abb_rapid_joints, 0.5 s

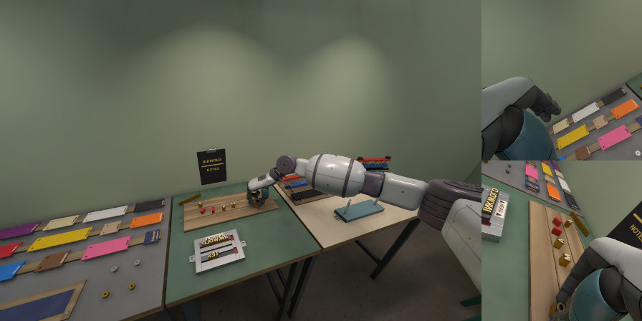R joints 88 63 -73 95 100 -50 -37, 732 -308 38, 2 4 -100, 52 86 4, 4, tips 21 40 153, 24 75 155, 9 54 90. L joints 122 77 -56 122 87 -97 43, 561 378 478, 0 0 -100, -100 0 0, 119, tips 22 14 152, 30 -130 154, 6 -130 154. Torso joints 461. Camera 211 -32 596, 82 -31 -48, -35 -94 0
T_ROB_R: MoveAbsJ [88.0,63.0,-72.9,95.2,100.3,-50.1,-37.2], vmax, fine, tool0;
T_ROB_R: g_MoveTo 3.8;
T_ROB_R: Set_thumb [21.4,40.4,153.2];
T_ROB_R: Set_index [24.1,74.7,155.1];
T_ROB_R: Set_middle [8.7,54.5,90.0];
T_ROB_L: MoveAbsJ [121.7,76.9,-55.9,121.9,86.6,-97.2,42.8], vmax, fine, tool0;
T_ROB_L: g_MoveTo 119.0;
T_ROB_L: Set_thumb [21.5,13.6,151.9];
T_ROB_L: Set_index [29.9,-129.6,153.6];
T_ROB_L: Set_middle [5.8,-130.2,154.5];
Set_torso [460.7];

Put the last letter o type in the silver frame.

T_ROB_R: MoveAbsJ [91.8,64.8,-74.4,100.6,95.5,-49.9,-26.1], vmax, fine, tool0;
T_ROB_R: g_MoveTo 0.4;
T_ROB_R: Set_thumb [22.1,45.3,152.3];
T_ROB_R: Set_index [24.8,69.7,154.0];
T_ROB_R: Set_middle [8.7,54.5,86.0];
T_ROB_L: MoveAbsJ [121.7,76.9,-55.8,121.9,86.7,-97.2,42.7], vmax, fine, tool0;
